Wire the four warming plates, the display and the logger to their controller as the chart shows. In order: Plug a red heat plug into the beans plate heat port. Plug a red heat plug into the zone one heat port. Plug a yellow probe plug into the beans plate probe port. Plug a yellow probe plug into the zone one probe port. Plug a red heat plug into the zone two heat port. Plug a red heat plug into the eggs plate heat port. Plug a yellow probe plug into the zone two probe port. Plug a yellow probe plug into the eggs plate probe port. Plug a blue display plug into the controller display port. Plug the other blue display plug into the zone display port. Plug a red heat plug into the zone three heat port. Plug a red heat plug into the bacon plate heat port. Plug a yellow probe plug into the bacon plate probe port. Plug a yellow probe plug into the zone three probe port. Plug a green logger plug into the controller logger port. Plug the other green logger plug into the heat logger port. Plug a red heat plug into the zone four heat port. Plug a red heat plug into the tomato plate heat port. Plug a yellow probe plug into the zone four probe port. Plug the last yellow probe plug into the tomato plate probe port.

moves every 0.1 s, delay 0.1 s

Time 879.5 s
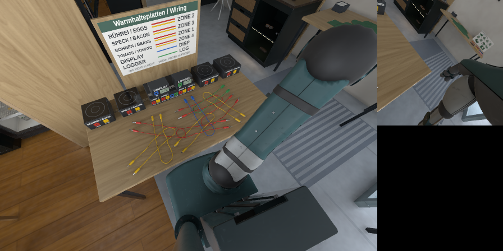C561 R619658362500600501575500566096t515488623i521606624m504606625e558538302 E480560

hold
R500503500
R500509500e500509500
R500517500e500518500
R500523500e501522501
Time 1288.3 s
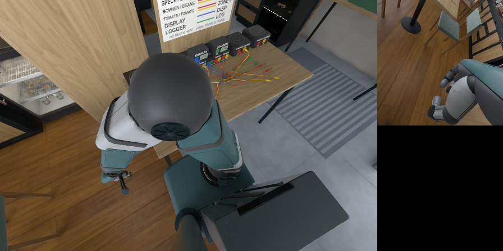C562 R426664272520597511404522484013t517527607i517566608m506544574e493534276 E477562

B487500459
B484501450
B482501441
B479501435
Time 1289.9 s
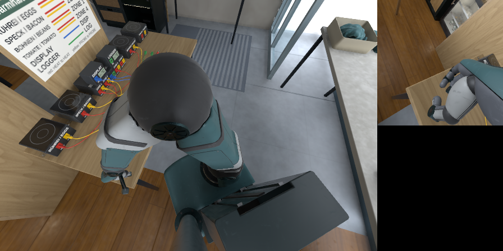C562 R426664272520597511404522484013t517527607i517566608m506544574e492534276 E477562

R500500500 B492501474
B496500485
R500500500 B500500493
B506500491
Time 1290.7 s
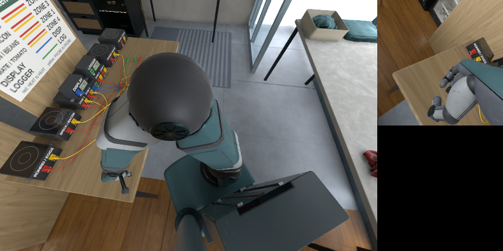C562 R426664272520597511404522484013t517527607i517566608m506544574e493534276 E477562

B544498436
B548497431
B551497425
R500499501 B553496424
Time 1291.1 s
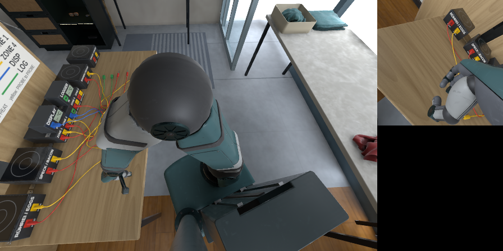C562 R426664272520597511404522484013t517527607i517566608m506544574e494534272 E477562

B554496423
B552496426
B549497431
B545497437
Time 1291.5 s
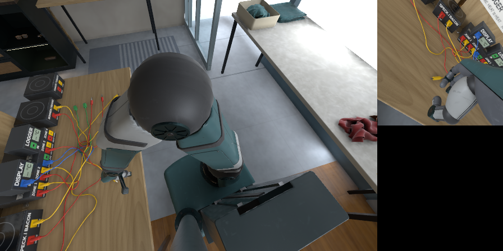C562 R426664272520597511404522484013t517527607i517566608m506544574e493534276 E477562

R501500500 B539498445
B532498455
B525499466
R501500499 B517499478
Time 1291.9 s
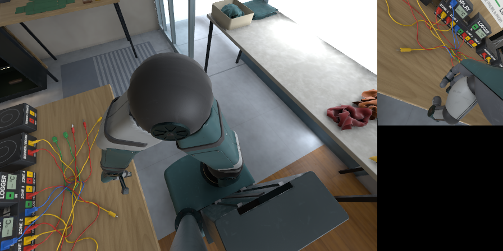C562 R426664272520597511404522484013t517527607i517566608m506544574e493534274 E477562

R500500499 B507499491
R500499498
hold
hold
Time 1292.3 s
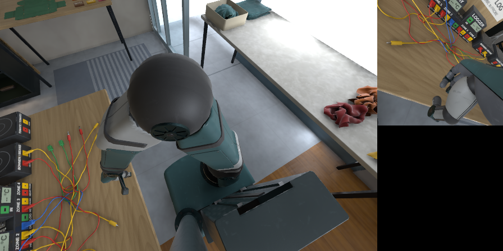C562 R426664272520597511404522484013t517527607i517566608m506544574e493534276 E477562

hold
hold
hold
hold
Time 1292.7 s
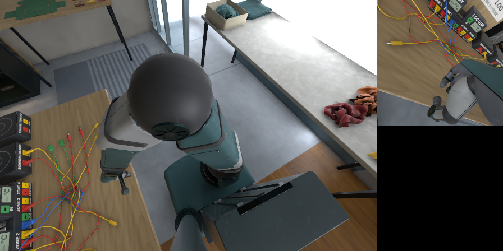C562 R426664272520597511404522484013t517527607i517566608m506544574e493534276 E477562

B500500500
E510500
E530500
E559500
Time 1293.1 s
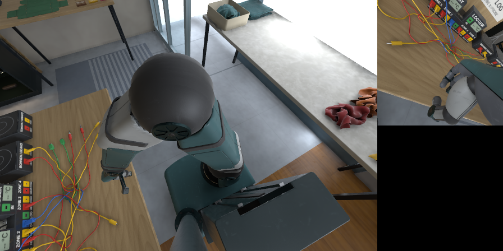C562 R427664273520597510403522486013t517527607i517566608m506544574e494534276 E479562

E589500
E616500
E638500
E653500
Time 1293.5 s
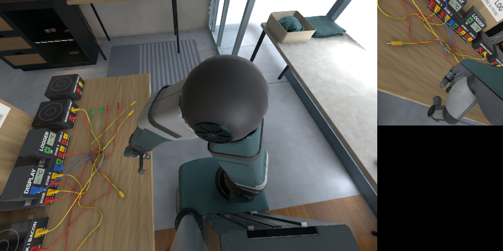C562 R448664298523597502405522525013t517527607i517566608m506544574e511534274 E501562

E662500
E662500
E655500
E640500
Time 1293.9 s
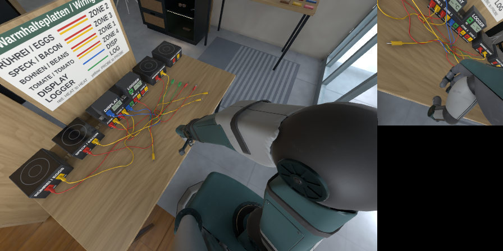C562 R502664314518597487444522580013t517527607i517566608m506544574e535534255 E542562

E619500
E592500
E560500
hold
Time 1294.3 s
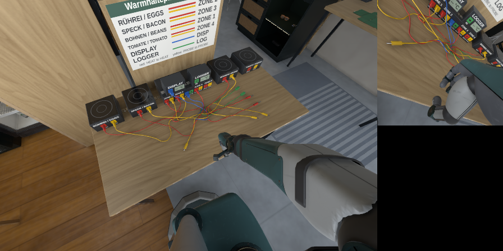C562 R543664300509597479492522597013t517527607i517566608m506544574e542534233 E572562

hold
hold
hold
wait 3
R500500506503500500500
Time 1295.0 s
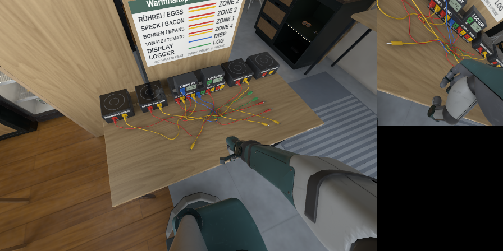C562 R546664298508597479497522598013t517527607i517566608m506544574e542534231 E575562

R501500513507500499500
R502499519511500499500
R502499522513500499500
R501500519511500499500
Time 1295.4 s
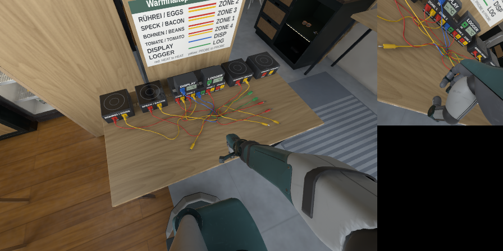C562 R547664304509599488497512599013t517527607i517566608m506544574e542535233 E575562

R501500513508500499500
R501500507
hold
hold
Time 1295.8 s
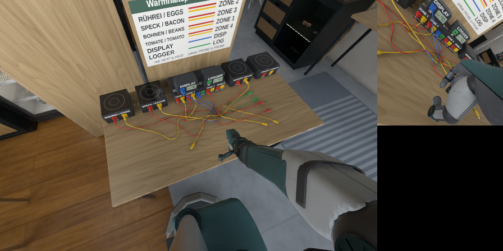C562 R547664310510599500497501600013t517527607i517566608m506544574e542536236 E575562

hold
B503500503
B510500512
B521500525
R500500501 B532501538
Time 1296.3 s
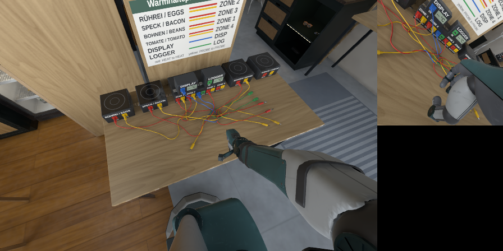C562 R548664311511599500497500600013t517527607i517566608m506544574e542536236 E575562

B542502550
B551503559
R500500500 B557504565
R500500500500499500500 B561504570
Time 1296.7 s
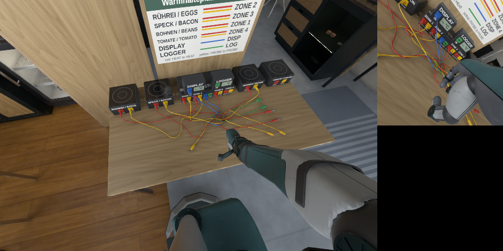C562 R547664311510599500497500600013t517527607i517566608m506544574e544536237 E575562

B564504572
B565505574
B563505572
B560504566
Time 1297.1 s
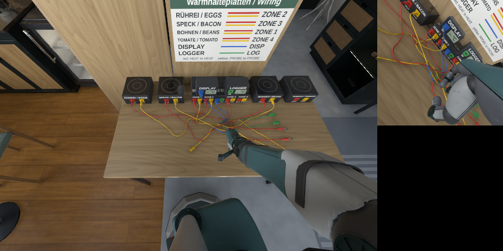C562 R547664311510599500496500600013t517527607i517566608m506544574e543536237 E575562

B555503560
B548503554
B540502545
R499500500 B530502532
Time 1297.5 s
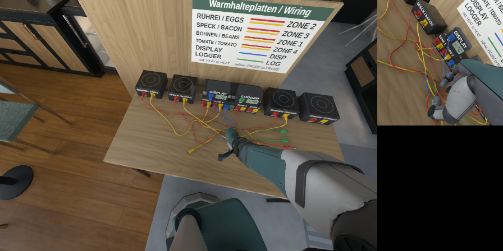C562 R547664311510599500496500600013t517527607i517566608m506544574e541536236 E575562

B518501519
R500499499 B507501507
R500499499500501500500
hold
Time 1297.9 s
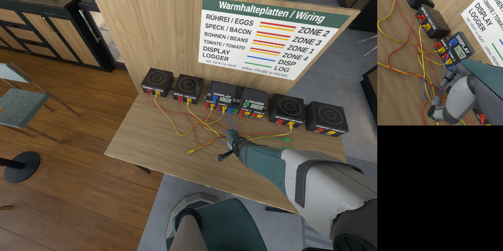C562 R547664311511599500496500600013t517527607i517566608m506544574e542536236 E575562

hold
R492500500500498500500 B500500500
R482500500500495500500
R471500501500493500500
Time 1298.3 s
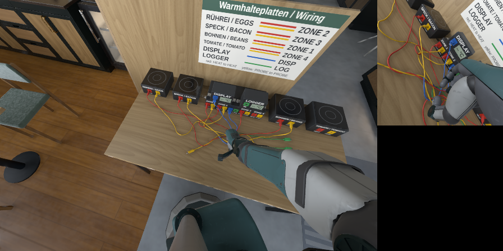C562 R546664311510599500495500600013t517527607i517566608m506544574e541536236 E575562

R462501501500491500500
R455502501500489500500
R451504502500488500500
R451509502500488500500
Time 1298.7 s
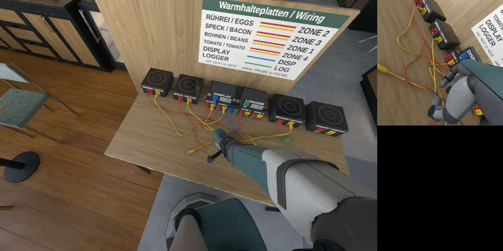C562 R531664311511599501482500598013t517527607i517566608m506544574e536536237 E575562

R454515501500489501500
R463524500501492501500
R474531499501495501500
R484534499500497501500
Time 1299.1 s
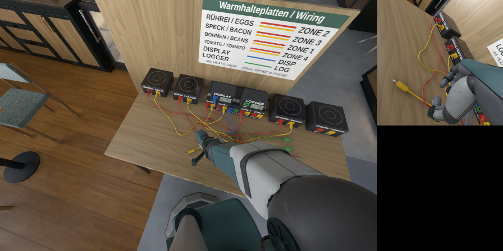C562 R513671312510599503467500594013t517527607i517566608m506544574e529541243 E575562

R492532500
R496526499500499500500
R498518499
R499508500
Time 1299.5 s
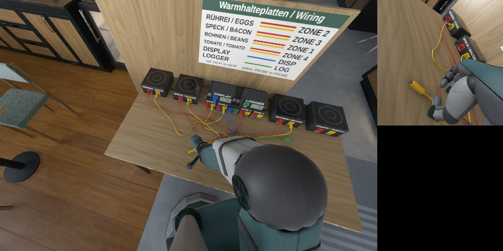C562 R509686312510599503464501593013t517527607i517566608m506544574e524551255 E575562

hold
R500500499
hold
hold
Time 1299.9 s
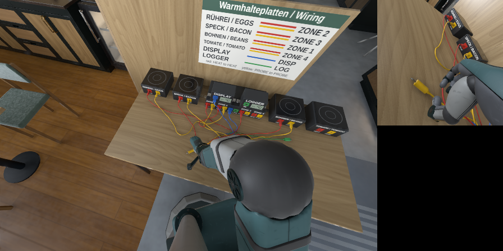C562 R509687312510599504464500593013t517527607i517566608m506544574e524551256 E575562

R499500500501498499500
R497501499501496498500
R495502498502493496500
R493502498503490495500
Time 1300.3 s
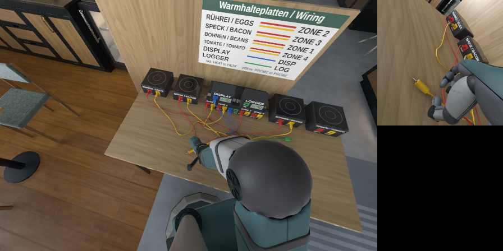C562 R508687312511599505461500592013t517527607i517566608m506544574e524551256 E575562

R492503497504488494500
R492504497504487493500
R492505497504488493500
R492507497504490494500
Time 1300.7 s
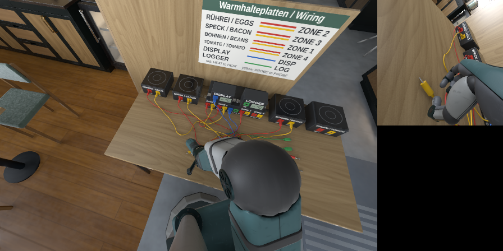C562 R505689311520597514444500583013t517527607i517566608m506544574e521553257 E575562

R494510497503493496500
R497513498502496498500
R499514499501498499500
R499512500t501505500i501495500
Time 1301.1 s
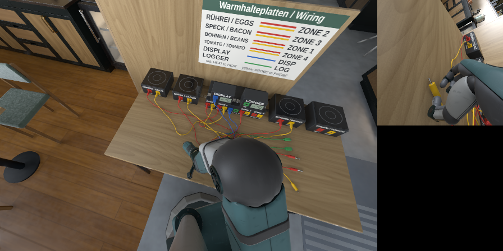C562 R503693311523595520436500577013t517527607i517566608m506544574e519556259 E575562

R499507500
Ri500496501
Ri500497501
hold
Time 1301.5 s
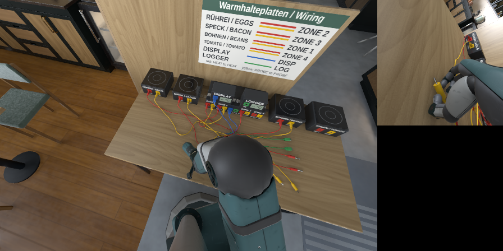C562 R502695311523595520436499577006t517532606i518562607m506544574e518559261 E575562

Rt500502500
Rt501504498i501494498m500500499
Rt501511494i502488494m500500497
Rt502514492i503485492
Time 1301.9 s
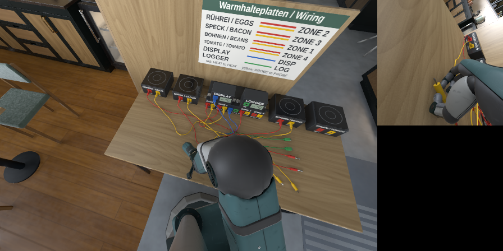C562 R502695311523595520436499577003t518534606i518560606m506544574e518559261 E575562

Rt501511494i502489495m500500497
R502502499499501500500t501510495i502490496m500500497
R502502499497505503500t501508496i501491497m500500497
R502502499495509506500t501506497i501492498m500500497
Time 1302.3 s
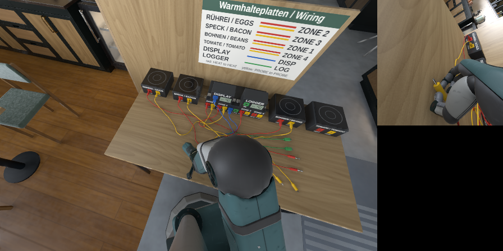C562 R502696311523595519437499578001t518535605i519559606m506544569e518559261 E575562

R502502499493516510500t501505498i501494498m500500497
R502502500492521514500t501504499i501496499m500500497
R502502500492524516500t501502499i501497499m500500497
R502502500493526517500t501501499i500498500m500500497
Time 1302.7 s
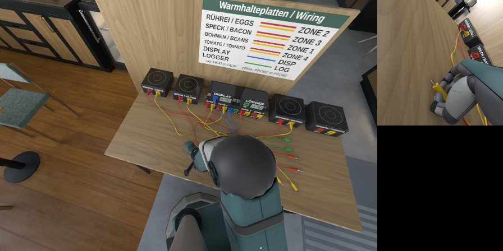C562 R502696310509599505459499591002t517534605i519558606m506544566e519558261 E575562

R502502499495527518500t501500500i500499501m500501498
R502502499497527519500m500501501
R502502499498526520500t501499500i500499500m500500503
R502502498500525520500i500499500m500499504
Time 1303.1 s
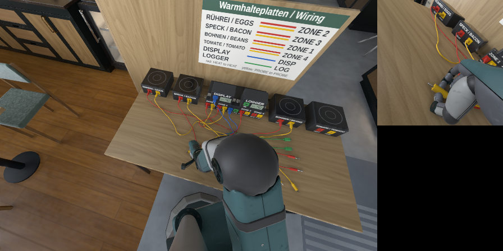C562 R501696310481598501498499600003t517534605i519559607m506545564e521560263 E575562

R502502498502523521500t501499501m500499503
R501502498504520520500m500500503
R501502499503515515500t500501500i500498499m500500501
R501503499502510511500t500503499i500496498
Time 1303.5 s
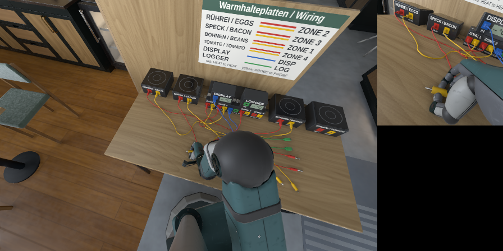C562 R501696310456588514529499596003t518533606i519559608m506544568e521564266 E575562

Rt501509496i502491495m500500499
R501502499500502502500t502515492i503486492m500501498
Rt502516491i503485491m500500497
Rt502517491i503485492m500500497
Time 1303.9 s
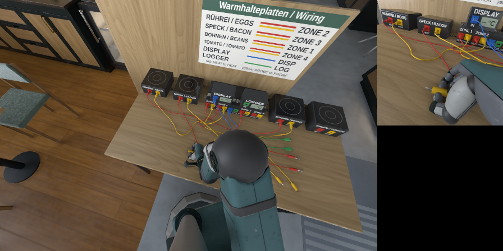C562 R501696310451585519536500593001t519534605i519557606m506544567e520565267 E575562

Rt501517491m500500497
Rm500501498
Rm500501498
hold
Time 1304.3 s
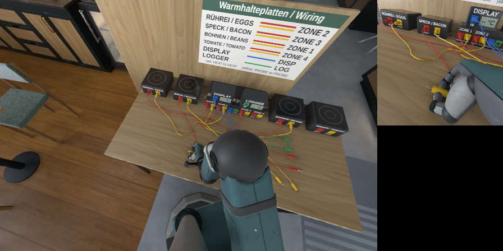C562 R501696310451585519536500593001t519535606i519557606m506545563e521565267 E575562

R500500501
R500493501
R501484501t501515492i503486493
R505478501499502501500t501511494i502490495m500500499
R510475503498505502500t500507496i501494497
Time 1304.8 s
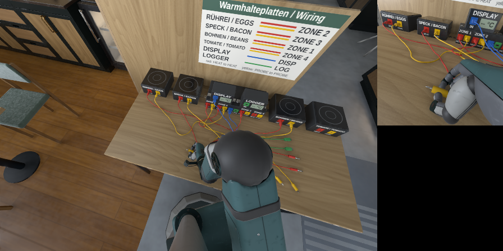C562 R501692310451585519536500593001t518535606i519557607m506545563e521562264 E575562

R518472508496510504500
R526470512494514506500
R534471515493518508500m500500501
R539473518492521509500t501509496i502492496
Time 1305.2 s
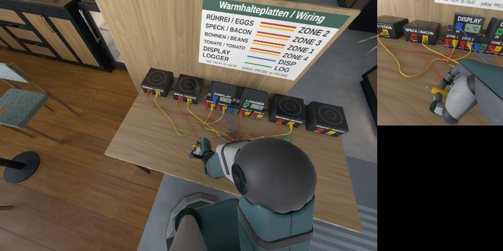C562 R508680314448583521548508587002t518534606i518558607m506545562e528551256 E575562

R544482521492523510500t501511495i502491495
R548490522492524510500t501512494i502489494
R549497522491525510500t501514492i502487493
R550500522492525511500t502515491i503486492
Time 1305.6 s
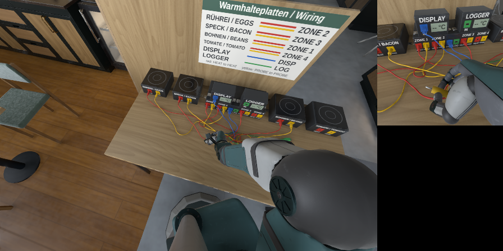C562 R526672323444577530572527564002t518535606i519558607m506545563e537545250 E575562

R550500521493525510500t502517490i503485491
R550500521493525510500
R550499521493525510500t501518490i503484491
R550499521493524510500
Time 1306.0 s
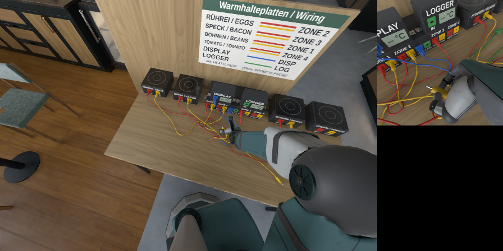C562 R549672334446572544584549524001t519535606i519557607m506545563e547548254 E575562

R550498521494524509500
R549499521494523509500
R546501521494522508500
R541505520495519507500
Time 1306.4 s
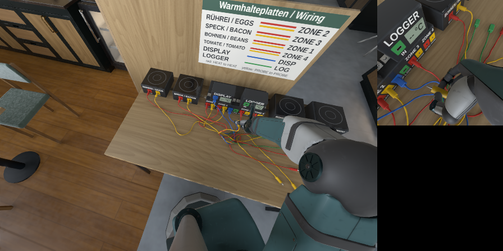C562 R570671344454569555578561489001t519535606i519557608m506545563e555555258 E575562

R531512517497514505500
R521519514498509503500
R513523513
R508525511500502500500
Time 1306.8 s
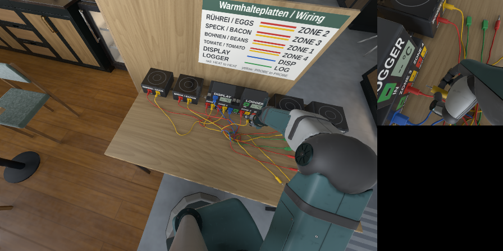C562 R581677352460569560570565471001t519535606i519557608m506545563e560565265 E575562

R505522508i503483489
R503517506
R502509503t501516490i503485490
Rt501517490i503484490
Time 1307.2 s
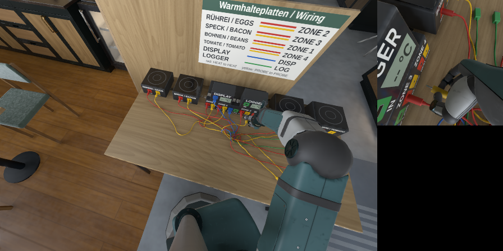C562 R583686356460569560570566471001t519535606i518557607m506545563e562571269 E575562

R500500499t500513493i502488493m500500499
Rt500509495i502491495
Rt500508496i499492496
hold
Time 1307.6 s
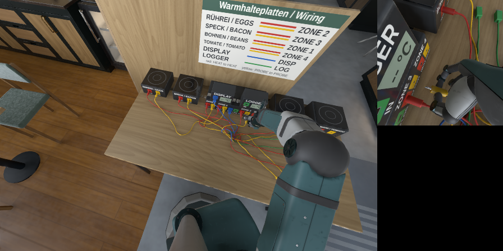C562 R583686356460569560570566471001t517535606i525556608m506545562e562571269 E575562

hold
hold
R498497491
R495495482
